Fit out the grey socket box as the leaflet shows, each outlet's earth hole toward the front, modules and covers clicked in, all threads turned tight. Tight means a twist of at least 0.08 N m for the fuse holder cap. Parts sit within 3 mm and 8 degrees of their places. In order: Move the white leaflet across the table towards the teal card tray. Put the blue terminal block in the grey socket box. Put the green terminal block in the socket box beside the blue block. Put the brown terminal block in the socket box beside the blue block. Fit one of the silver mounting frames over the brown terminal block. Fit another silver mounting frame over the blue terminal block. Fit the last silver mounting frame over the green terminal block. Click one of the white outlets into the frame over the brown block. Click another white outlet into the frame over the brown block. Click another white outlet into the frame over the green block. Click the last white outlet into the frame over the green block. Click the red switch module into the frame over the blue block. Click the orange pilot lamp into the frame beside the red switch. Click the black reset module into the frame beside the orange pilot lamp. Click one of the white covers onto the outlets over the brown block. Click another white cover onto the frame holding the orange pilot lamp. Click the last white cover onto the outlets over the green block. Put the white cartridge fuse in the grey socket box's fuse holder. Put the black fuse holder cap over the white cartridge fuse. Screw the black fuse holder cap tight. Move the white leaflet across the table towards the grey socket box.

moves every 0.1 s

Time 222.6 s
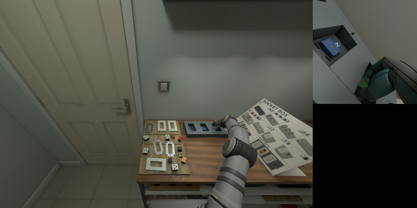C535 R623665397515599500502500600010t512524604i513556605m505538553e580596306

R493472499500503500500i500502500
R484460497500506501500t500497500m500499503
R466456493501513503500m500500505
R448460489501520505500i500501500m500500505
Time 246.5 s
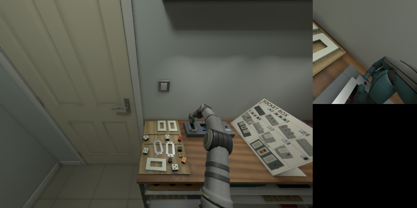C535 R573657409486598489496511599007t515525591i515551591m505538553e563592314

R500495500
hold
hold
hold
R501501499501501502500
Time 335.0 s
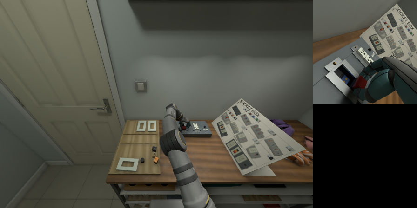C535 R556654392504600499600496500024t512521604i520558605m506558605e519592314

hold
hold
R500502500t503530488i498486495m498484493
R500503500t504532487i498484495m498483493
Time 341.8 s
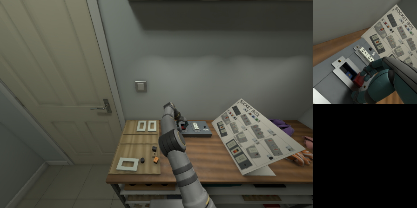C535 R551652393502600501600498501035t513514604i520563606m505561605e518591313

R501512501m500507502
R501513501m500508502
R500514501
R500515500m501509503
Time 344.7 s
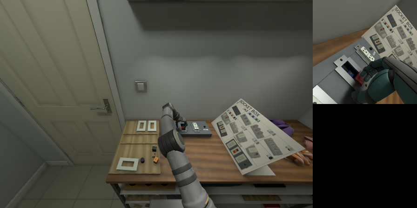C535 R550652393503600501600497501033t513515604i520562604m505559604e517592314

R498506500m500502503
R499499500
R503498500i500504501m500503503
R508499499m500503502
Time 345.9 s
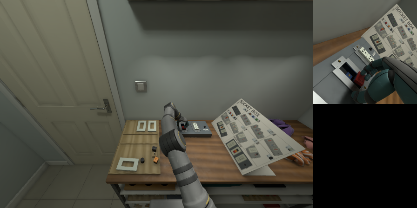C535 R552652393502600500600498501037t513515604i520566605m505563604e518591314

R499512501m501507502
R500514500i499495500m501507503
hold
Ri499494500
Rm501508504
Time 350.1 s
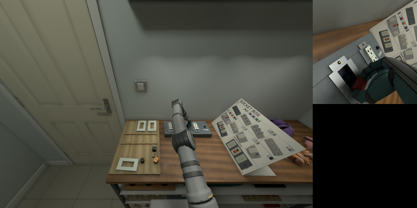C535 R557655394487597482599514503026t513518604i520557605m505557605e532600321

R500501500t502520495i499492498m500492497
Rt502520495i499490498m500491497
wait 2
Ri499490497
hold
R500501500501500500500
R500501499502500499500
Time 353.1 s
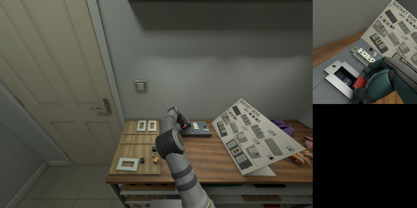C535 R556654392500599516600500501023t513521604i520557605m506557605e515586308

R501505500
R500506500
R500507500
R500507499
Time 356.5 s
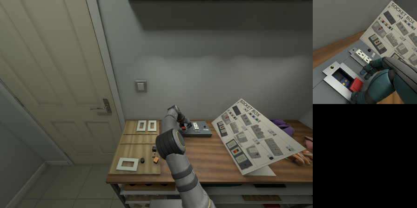C535 R556651391500599514600500500039t513513604i522565605m505565605e515584307

R487496503490500500500t500502500i498499500
R484499505488500500500i499499500
R485500505489500500500t500501500
R491500503
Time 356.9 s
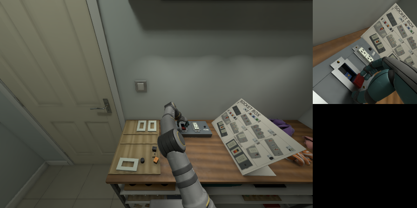C535 R551651392500600503600500500036t513515605i520564605m505564605e517589311

hold
R499500499499500500500
hold
hold
R501501500
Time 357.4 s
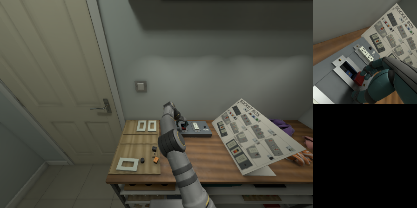C535 R550651392500600500600500500036t513515605i520564605m505564605e517591312

R501502500
R501506500
R501508500
R500510500
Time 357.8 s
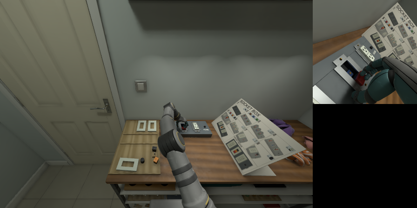C535 R550652392500600500600500500036t513515605i520564605m505564605e517591312

R500510499
R500511499
R499510499
Ri499500500
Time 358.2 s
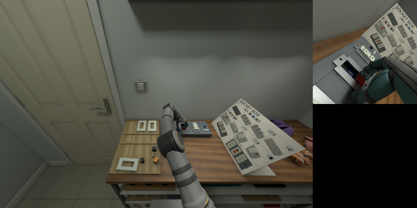C535 R550653393501600501600499501036t513515605i520563605m505564605e517592313

R499510500m500500501
hold
hold
R499502499i499501501
R499492498
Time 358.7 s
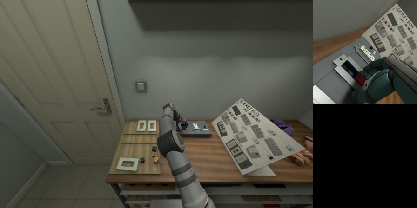C535 R550653392502600501600498501036t513515605i520564605m505564605e516592313

R495478494499498502500m500500501
R490465487500494502500
R478467473500486501500
R466478459500478500500i501500500
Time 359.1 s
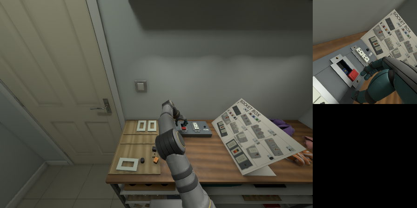C535 R545643387500600501599500510037t513515605i519565606m505564606e515584306

R455490446500471500500
R450496438499468500500
R447499434499466500500
R446502433499465500500
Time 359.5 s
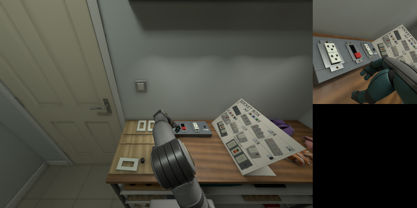C535 R531641369500600501591499541036t513515605i520565606m505564606e512566283

R446509433499465500500
R446518434499465500500
R449530438499467500500
R453537444499470500500
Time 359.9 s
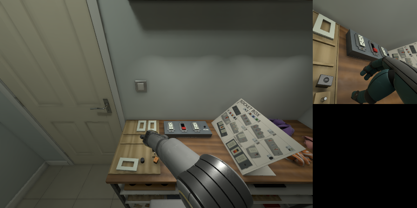C535 R512647347500600501567499574036t513515605i520565606m505564606e525556266

R464535456499477500500
R476526469499484500500
R488515484499491500500
hold
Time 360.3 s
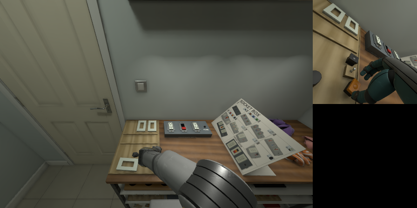C535 R502657334501600500548499588036t513515605i520565606m505564606e525556264

R499502499
hold
hold
R501504501
R501508501499501501500
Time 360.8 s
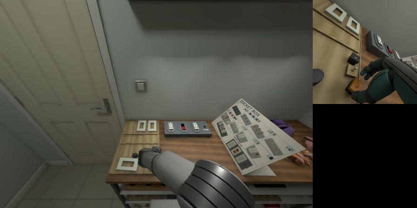C535 R501658334501600500547500588036t513515605i520565606m505564606e524556263

R501512502
R501513501
R501509501500501501500
hold
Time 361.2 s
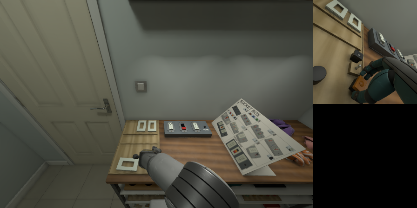C535 R502661334500600499548501588036t513515605i520565606m505564606e520558263

hold
hold
R501501501t500503500i500495500m500496500
Rt500506500i500493500m500494500
Ri500493500m500494500
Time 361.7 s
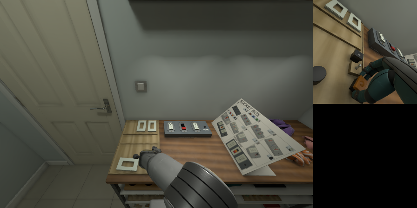C535 R502662334499600500549501587033t513516605i520562606m505562606e519558263

R501499500t500505500i500493500m500494500
Rt500502499i500497499m500498499
Rt500508498i499495498m500497498
R500495501t501514497i499494498m500495498
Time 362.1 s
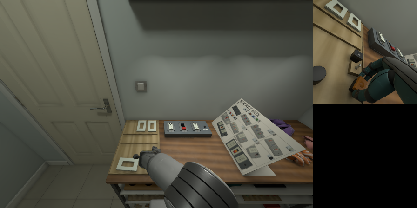C535 R502662334499600500549501587027t513518605i520557606m505558605e519558263

R501488501t501516496i499493498m500494498
R503475504500502500500
R509463509500504500500i499492498m499493498
R519457521500510500500
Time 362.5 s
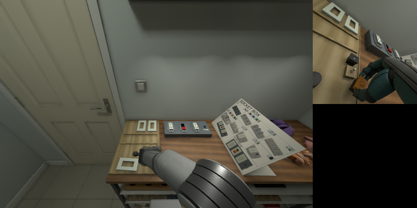C535 R502655335499600500550501586025t513520604i520557605m506558605e527556264

R530458534500516500500
R541468548500522499500
R548479557500527499500
R552490562500529499500
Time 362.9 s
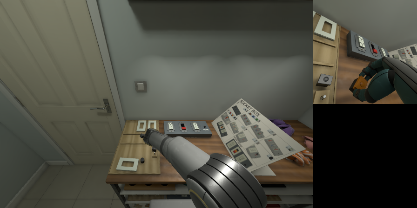C535 R514643349499600499568501573025t513520604i520557605m505558605e527556267

R554496564500530500500
R555499564501530500500
R556500564501530500500
R555501564501530499500
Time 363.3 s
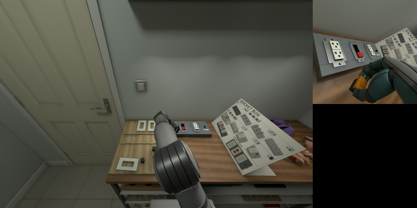C535 R532642370499600500590501545025t513520604i520557605m505558605e513566283

R555501564501530499500
R552502560501528500500
R547504554501526500500
R537512541501520500500
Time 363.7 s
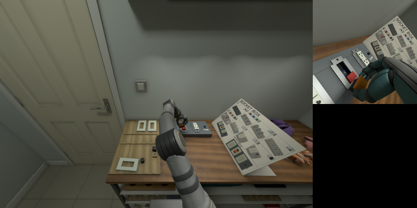C535 R550642390500600500599500512025t513520604i520557605m505558605e516584307

R525520528500514500500
R514518514
hold
hold
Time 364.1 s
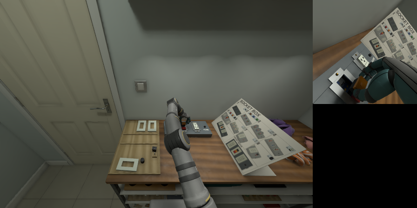C535 R556647397500600499600500500025t513520604i520557605m505558605e524596317

R501499500501500500500
hold
R501500500t502517496i498491498m500492497
R500506501500501500500t503525491i498486496m500488495
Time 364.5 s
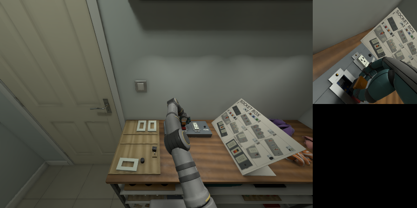C535 R556647398500600500600500500025t513520604i520557605m505558605e524595317

R500512502500502501500t503527491m500487495
R501516502t503527490i498485495
R501516502500502500500
R501513500
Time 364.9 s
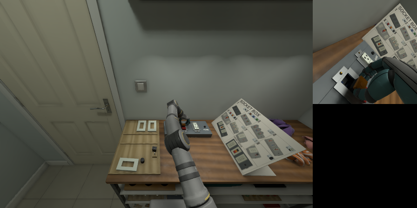C535 R556652398500600500600500498024t513521604i520557605m506557605e524598318

R500510500
R500506500
hold
R500503500500500501500
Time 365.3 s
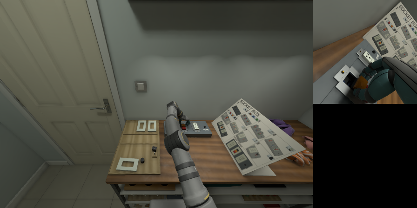C535 R556654398500600500600500497024t513521604i520557605m506558605e524599319

hold
hold
R500501500t504530488i498483495m499485494
R500503499t504533486i498482494m499484493
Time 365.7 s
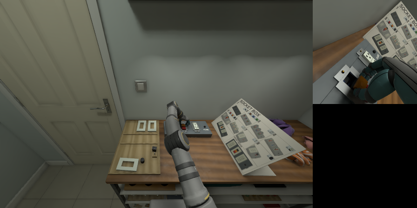C535 R556654398500600500600500497024t513521604i520557606m506558605e524599319

R500504499i498481494
R500504499i498481493m499483493
R500505499
R500506499
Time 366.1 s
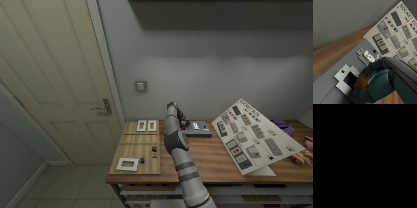C535 R556655398500600500600500497023t513521604i520557605m505557605e524599318

R500506499
R500507499
R500507500
R500508500
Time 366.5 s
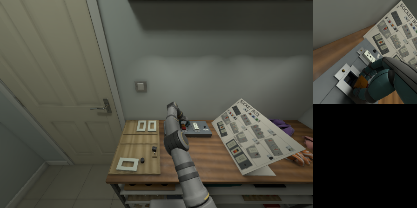C535 R556656398500600500600500497023t513521604i520557605m505557605e524599319

R500508500
R500509499
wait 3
Rt504538481i497479492m499481491
Rt505539480i497478492
R500510500m499480491
R500511500
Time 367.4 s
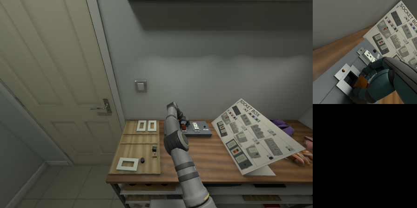C535 R556656398500600501600500497023t514521604i521557605m506557605e523599319

hold
hold
R500512500
hold
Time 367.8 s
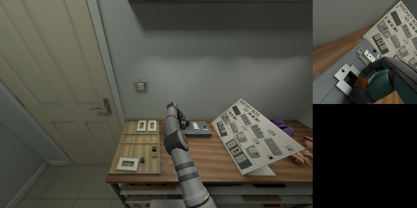C535 R556656399500600501600500497023t514521604i521557605m507557605e523599319

hold
hold
R500506501t501522493i498489497m498490496
R500501501t499500500i500499500m500499500
R500499501t500499500i500501500m500501500
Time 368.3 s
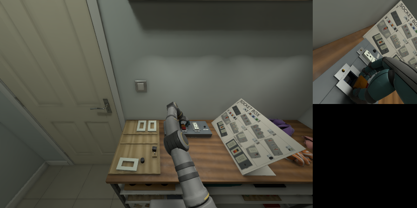C535 R556656398500600500600500497026t513519604i521557605m507558605e523599319

R500498501t500499500i500502500m501501500
R500493501t501499500i500502500m500502500
R500488500t501498500i500502500m500502500
R500486500t500494500i500506500m499506500
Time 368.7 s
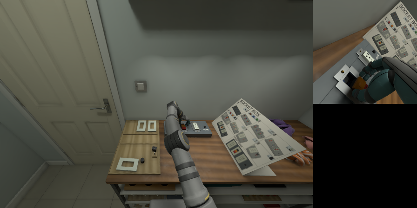C535 R556653398499600500600501497031t514517604i521560605m507561605e524599318

R499487500t499496500i499505500m499505500
R492492500t499498500i499502500m499502500
R484496500
R482501500m499499500
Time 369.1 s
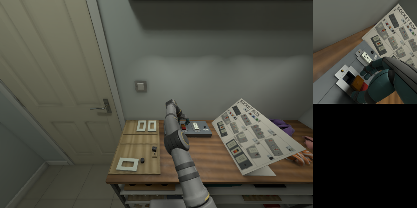C535 R553651398499600500600501497037t513514604i520564605m506564605e524598318

R487504500
R494509500
R498512499
R499512499
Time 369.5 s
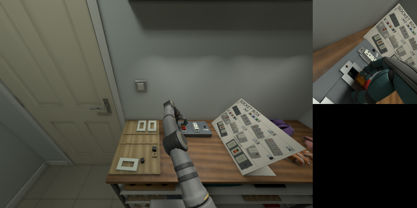C535 R550653398500600500600500497036t513514604i520564605m505563604e522599318

R499512500500500500500
R499510500
R499509500m500500502
hold
hold
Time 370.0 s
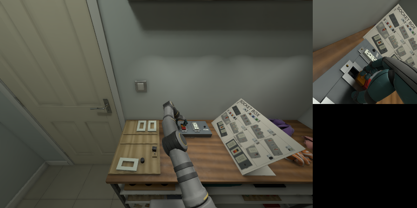C535 R550653399501600501600499497037t513514604i520564605m506564604e522600318

R499501500i499500500m499500503
R499493499
R496479497
R491467491501501501500m499500502
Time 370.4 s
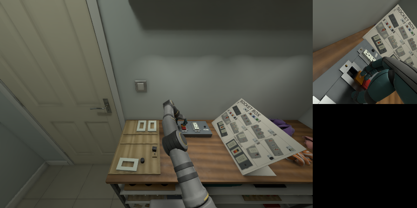C535 R549650397500600500600500497037t513514604i520564605m505564607e522598317

R480466481502502500500m500500499
R467476470503503500500
R454488459504504500500
R446495451504504500500e460467452
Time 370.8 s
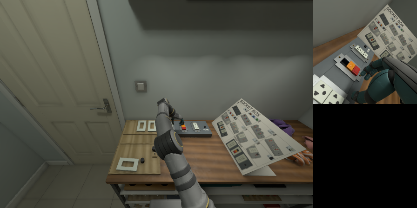C535 R538642388500600504600500494037t513514604i520564605m505564605e514587308

R441499446505505500500
R440503445504505500500
R440510445504505500500
R441519446504505499500
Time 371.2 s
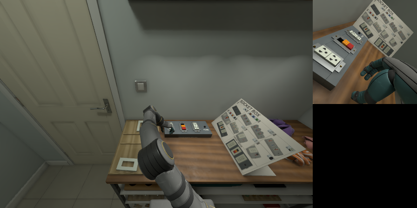C535 R520643372500600509599501489037t513514604i520564605m505564605e502579292

R444530449504505499500
R450536454504505499500
R462533465
R475525476501502500500
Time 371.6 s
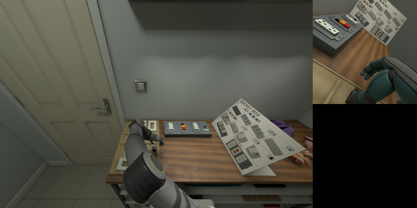C535 R501655355502599515599500484037t513514604i520564605m505564605e495579281

R487514488500501500500
R495506495
hold
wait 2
R502504501
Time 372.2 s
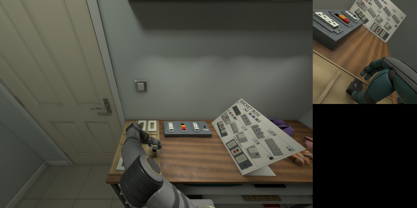C535 R499657353503599515599500483037t513514604i520564605m505564605e494580279

R502509502
R502513502
R501513502
R501509501
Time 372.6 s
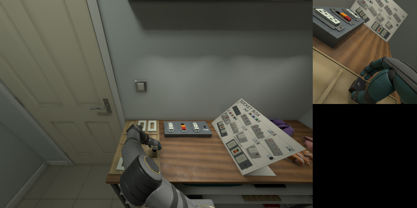C535 R499661353503599514599500483037t513514604i520564605m505564605e493582280

hold
hold
hold
R501500500t500503500i500497500m500497500
Rt500505500i500495500m500495500
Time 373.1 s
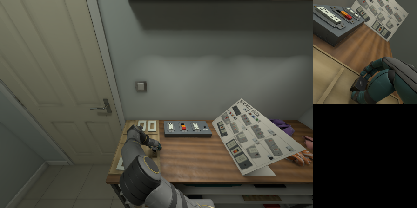C535 R499662353503599515599500483036t513515604i519564605m505564605e492582280

Ri500495500m500495500
Rt499504500i500494500m500495500
Rt499504500i500494500m500495500
R502499501t499500500i500499500m500499500
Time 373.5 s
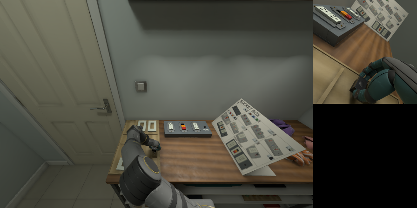C535 R499662353503599515599500483028t513518605i520558606m505559606e492582280

R505494504t501506499i500498499m500498499
R511487509500499501500t502512497i500496498m500496498
R524472521500498501500t502515496i499494498m500494497
R538459533500497500500m500494498
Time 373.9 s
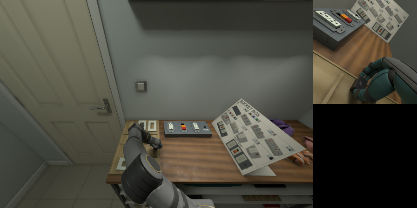C535 R502658356502599515599501484025t513520604i520558605m505558605e494581281

R552451546500496500500i499492499m500493498
R561451553500495500500
R566462557500494500500
R568475558501494499500
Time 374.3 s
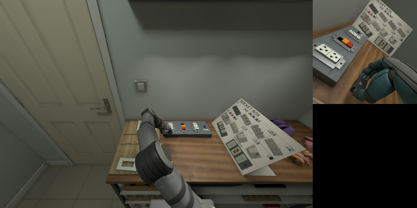C535 R520643372501599514599501489025t513520604i520557606m505558605e502578290

R568488559501494499500
R567496559501494500500
R564503556501495500500
R559510551501495500500
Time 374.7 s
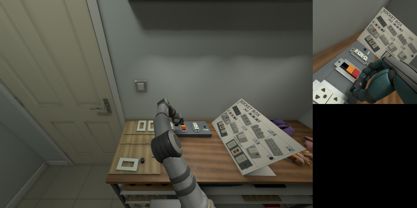C535 R543640392501599514600500496025t513520604i520557606m505558605e513584306

R546520540501496500500
R532526528
R517522515
hold
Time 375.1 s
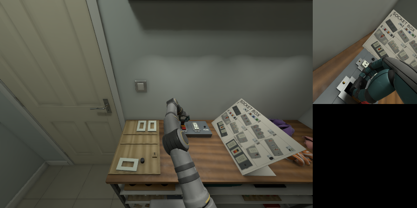C535 R555646403500599514600500499025t513520604i520557606m505558605e522594316

R502504502501499500500
R500501500
hold
hold
